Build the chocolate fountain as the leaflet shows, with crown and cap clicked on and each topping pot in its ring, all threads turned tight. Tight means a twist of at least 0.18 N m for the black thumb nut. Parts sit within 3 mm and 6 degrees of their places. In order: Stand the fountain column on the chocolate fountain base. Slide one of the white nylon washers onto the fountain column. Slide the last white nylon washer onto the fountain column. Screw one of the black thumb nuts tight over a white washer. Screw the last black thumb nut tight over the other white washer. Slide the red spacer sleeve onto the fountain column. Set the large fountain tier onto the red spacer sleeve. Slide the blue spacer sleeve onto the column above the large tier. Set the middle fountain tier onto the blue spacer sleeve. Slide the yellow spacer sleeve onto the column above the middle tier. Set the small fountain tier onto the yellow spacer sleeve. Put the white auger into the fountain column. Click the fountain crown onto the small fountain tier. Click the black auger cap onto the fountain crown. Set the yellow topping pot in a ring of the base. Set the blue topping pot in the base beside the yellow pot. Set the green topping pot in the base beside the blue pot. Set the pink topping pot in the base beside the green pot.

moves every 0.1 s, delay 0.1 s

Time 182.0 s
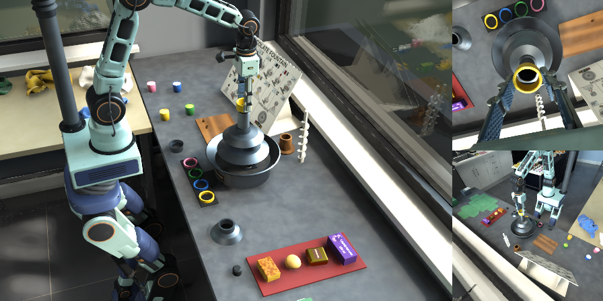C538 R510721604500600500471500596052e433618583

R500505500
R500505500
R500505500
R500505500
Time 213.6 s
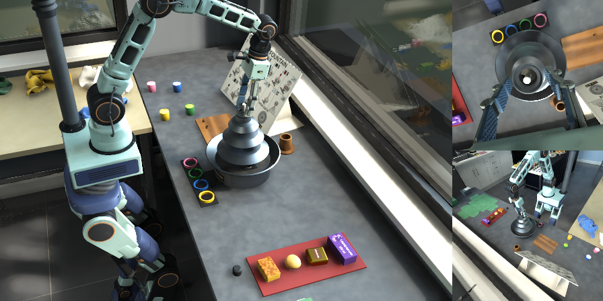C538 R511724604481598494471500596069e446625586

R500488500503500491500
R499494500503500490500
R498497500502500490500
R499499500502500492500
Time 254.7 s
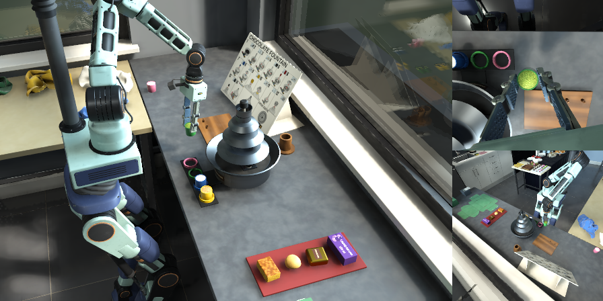C538 R461766630487599493446499584039e402641637

R509518442497509502500e541508502
R510523448498509502500
R509524458498507502500
R507522470498505502500
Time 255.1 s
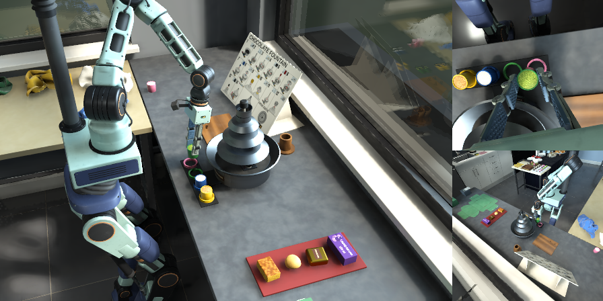C538 R465773606483598493458499591039e420643637

R505516484499503502500
R503507494
R501501499
hold
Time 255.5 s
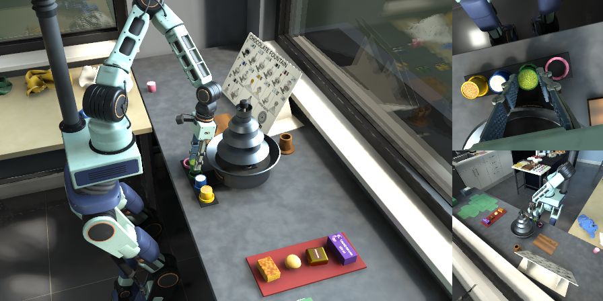C538 R467780597480598493463499593039e432649638

hold
R500505501
R499511501
R499513500
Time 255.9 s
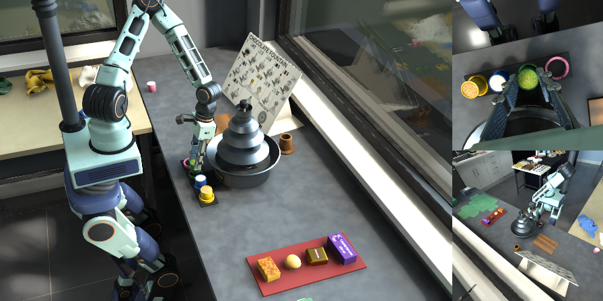C538 R467781597480598493463499593039e432650638

R499511500
R500506500
hold
hold
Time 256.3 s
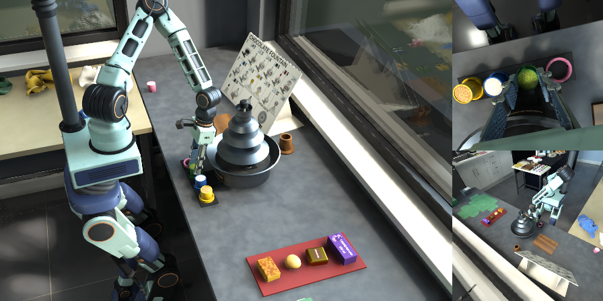C538 R467785597480598493463500593039e435652640

R500500500500500500511
hold
hold
hold
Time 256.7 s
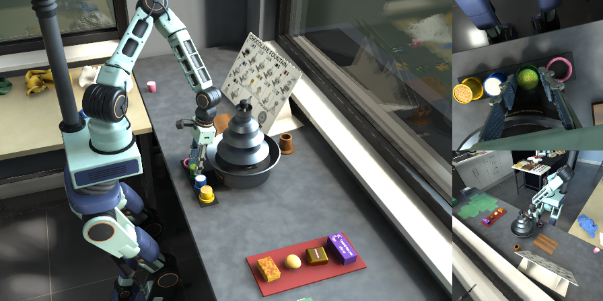C538 R467785597480598493463499593051e435652639

R501499500
R502490501
R503481503
R499481511500498498500
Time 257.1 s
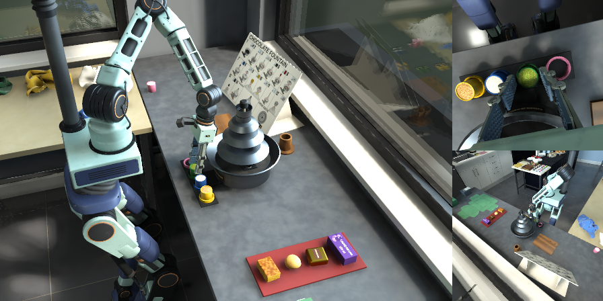C538 R468781598481598493463499593050e432650639

R493487522501494497500
R486489537502490496500
R481487550502486495500
R478486555503485494500
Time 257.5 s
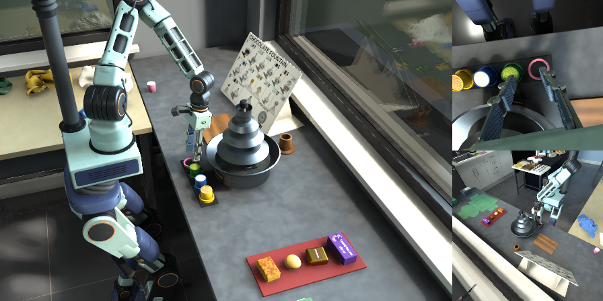C538 R463776610486599493453500588050e421645638

R477487557504484495500
R478488555504484496500
R478488557504484496500
R478489557505484496500
